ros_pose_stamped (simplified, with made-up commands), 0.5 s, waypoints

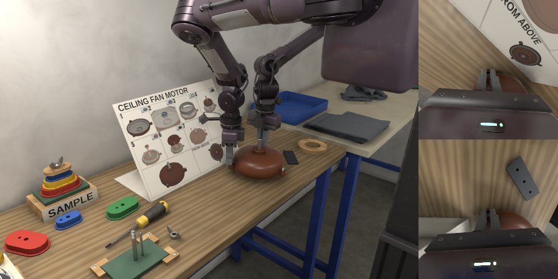R 442 -148 53, 0 0 -100, -99 -15 0, 8. L 443 30 53, 0 0 -100, 62 -78 0, 8. Base. Camera -214 796 577, 64 -65 -41, -71 -70 1
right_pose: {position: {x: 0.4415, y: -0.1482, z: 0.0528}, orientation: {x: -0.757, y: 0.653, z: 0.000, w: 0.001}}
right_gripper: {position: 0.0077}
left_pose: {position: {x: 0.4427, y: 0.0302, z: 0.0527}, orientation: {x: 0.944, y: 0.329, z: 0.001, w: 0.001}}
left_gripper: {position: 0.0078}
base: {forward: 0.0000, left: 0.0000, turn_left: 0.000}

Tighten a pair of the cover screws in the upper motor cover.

right_pose: {position: {x: 0.4414, y: -0.1485, z: 0.0530}, orientation: {x: -0.744, y: 0.668, z: 0.000, w: 0.000}}
right_gripper: {position: 0.0227}
left_pose: {position: {x: 0.4425, y: 0.0298, z: 0.0529}, orientation: {x: 0.950, y: 0.313, z: 0.000, w: 0.000}}
left_gripper: {position: 0.0228}
base: {forward: 0.0000, left: -0.0001, turn_left: 0.000}
